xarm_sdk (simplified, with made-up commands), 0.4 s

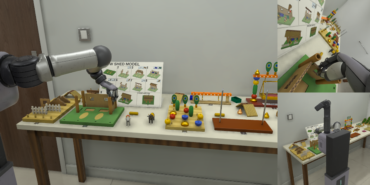R 498 -322 864, -1 0 -100, -8 -100 1, 1, tips 12 32 105, 21 45 106, 6 46 105, -8 35 50. Base. Camera -631 -712 1296, 93 20 -32, 20 -98 -3
arm.set_servo_cartesian([497.9, -322.4, 864.0, 179.7, 0.5, -4.4])
arm.set_gripper_position(14)
arm.move_thumb(12.2, 31.5, 104.8)
arm.move_index(20.5, 44.8, 105.5)
arm.move_middle(5.5, 46.1, 105.1)
arm.move_ring(-8.2, 34.7, 50.2)
base.move(0.0, 0.0, 0.0)

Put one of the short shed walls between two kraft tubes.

arm.set_servo_cartesian([497.5, -322.6, 859.5, 179.7, 0.7, -4.4])
arm.set_gripper_position(0)
arm.move_thumb(12.3, 36.5, 103.7)
arm.move_index(19.9, 42.4, 104.6)
arm.move_middle(5.3, 43.8, 104.2)
arm.move_ring(-8.2, 34.7, 50.1)
